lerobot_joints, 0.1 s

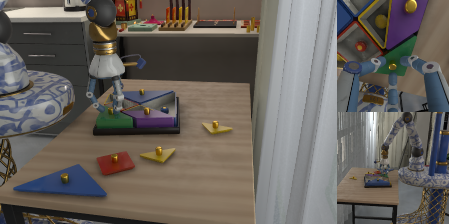R joints -41 21 -38 138 27 28 80, 362 29 67, 0 -1 -100, -16 -99 1, 31, tips 0 -23 146, 21 12 147, -21 12 146. Torso joints 487. Base. Camera 698 -759 409, -20 90 -40, 98 20 -3
{"j1.pos": -40.5, "j2.pos": 21.3, "j3.pos": -37.7, "j4.pos": 138.0, "j5.pos": 26.8, "j6.pos": 27.6, "j7.pos": 80.1, "grip.pos": 22, "thumb_x.pos": 0.0, "thumb_y.pos": -23.5, "thumb_z.pos": 146.4, "index_x.pos": 20.7, "index_y.pos": 11.9, "index_z.pos": 146.7, "middle_x.pos": -20.6, "middle_y.pos": 11.9, "middle_z.pos": 146.4, "t1.pos": 486.5, "forward.pos": 0.0, "left.pos": 0.0, "turn_left.pos": 0.0}

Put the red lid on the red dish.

{"j1.pos": -42.3, "j2.pos": 18.1, "j3.pos": -41.8, "j4.pos": 136.7, "j5.pos": 21.8, "j6.pos": 31.5, "j7.pos": 82.0, "grip.pos": 22, "thumb_x.pos": 0.0, "thumb_y.pos": -23.2, "thumb_z.pos": 146.4, "index_x.pos": 21.1, "index_y.pos": 11.9, "index_z.pos": 146.7, "middle_x.pos": -20.7, "middle_y.pos": 12.1, "middle_z.pos": 146.4, "t1.pos": 486.6, "forward.pos": 0.0, "left.pos": 0.0, "turn_left.pos": 0.0}
